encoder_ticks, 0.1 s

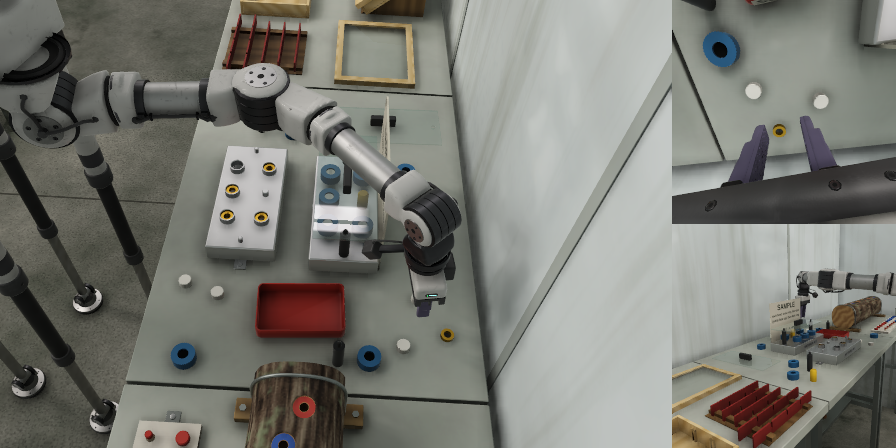R joints -27 94 92 59 89 88 125, 917 -17 102, 8 4 -100, -40 92 1, 36. Torso joints 630. Base. Camera 926 -575 968, -18 60 -78, 94 33 4
1740,3122,3093,2716,3066,3052,3469,36,630,0,0,2048

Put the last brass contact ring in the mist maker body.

1814,3086,3108,2558,3087,3003,3649,36,630,0,0,2048
